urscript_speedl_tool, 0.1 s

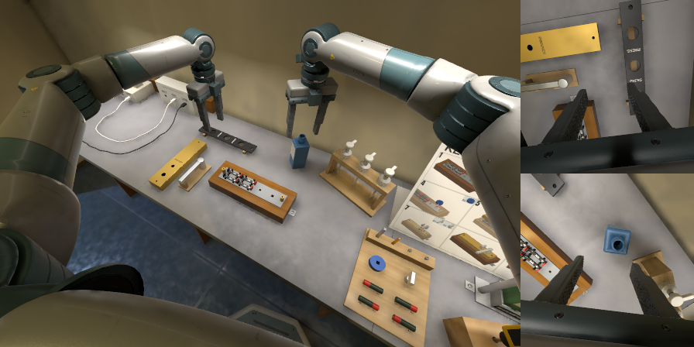R 137 465 542, -1 100 -1, 99 1 16, 77. L -170 508 642, 0 100 -2, 50 2 87, 65. Base. Camera 664, 0 78 62, 100 0 0

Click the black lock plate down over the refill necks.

speedl(in_tool([0.055, 0.028, 0.015, 0.00, 0.00, 0.00]), a=5) # right
rq_move(102) # right
speedl(in_tool([0.023, 0.153, 0.100, 0.00, 0.00, 0.00]), a=5) # left
rq_move(126) # left
set_base([0.000, 0.000, 0.00])
